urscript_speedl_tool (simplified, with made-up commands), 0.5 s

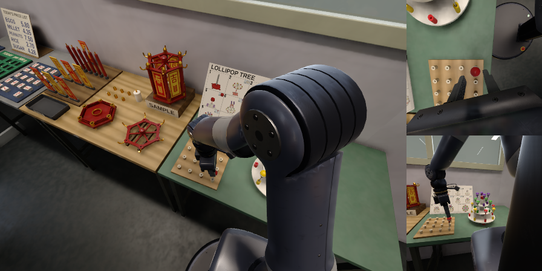R 37 627 327, 18 98 -2, -11 0 -99, 41. Base. Camera 757, 0 80 61, 100 0 0

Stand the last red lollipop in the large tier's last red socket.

speedl(in_tool([0.004, 0.001, 0.069, 0.00, 0.00, 0.00]), a=5)
rq_move(159)
set_base([0.000, 0.000, 0.000])
